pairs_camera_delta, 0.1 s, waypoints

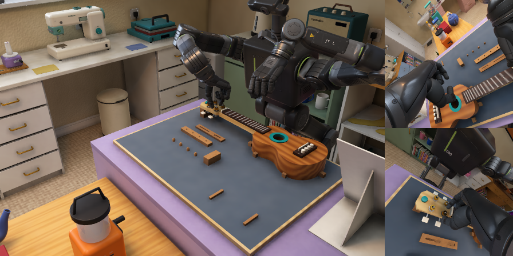R 91 -91 1307, 1 87 50, 84 -28 46, 11, tips 15 29 124, 15 65 125, 7 43 69, -10 40 64, -21 40 58. L 219 -97 1112, 0 86 51, 77 -33 55, 10, tips 17 -29 106, 17 -65 108, 6 -43 74, -10 -40 66, -21 -39 59. Base. Camera 686, -1 -86 -51

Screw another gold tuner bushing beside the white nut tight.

R: rotation rx=+0.0 ry=-37.1 rz=-21.3 grip=+1 thumb thumb_x=+0 thumb_y=+0 thumb_z=+0 index index_x=+0 index_y=-1 index_z=+0 middle middle_x=-1 middle_y=+0 middle_z=+3 ring ring_x=+0 ring_y=+0 ring_z=+2 little little_x=+1 little_y=+0 little_z=+0 | L: position x=+0 y=+0 z=+0 rotation rx=+0.0 ry=+0.8 rz=+0.3 grip=+1 thumb thumb_x=+0 thumb_y=+0 thumb_z=+0 index index_x=+0 index_y=+0 index_z=+0 middle middle_x=+0 middle_y=+0 middle_z=+0 ring ring_x=+0 ring_y=+0 ring_z=+0 little little_x=+0 little_y=+0 little_z=+0 | base forward=+0 left=+0 turn_left=+0.0
